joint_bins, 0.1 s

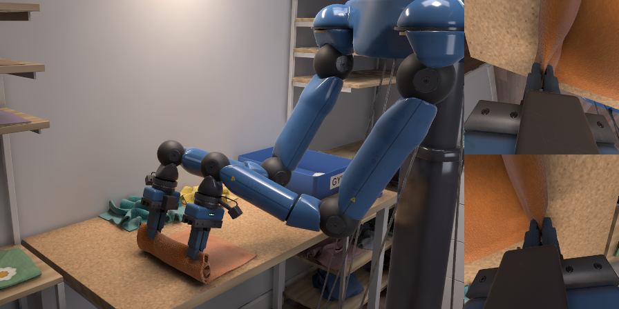R joints -4 22 89 8 -96 -115, 616 -146 67, 25 15 -96, 82 49 30, 8. L joints -33 19 94 -17 -104 -31, 526 2 68, 26 16 -95, -81 -50 -31, 8. Torso joints 617. Base. Camera 702 1081 615, -23 -94 -26, -97 24 1

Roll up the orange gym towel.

133 119 139 134 135 125 11 119 124 131 116 131 134 13 128 128 128 128
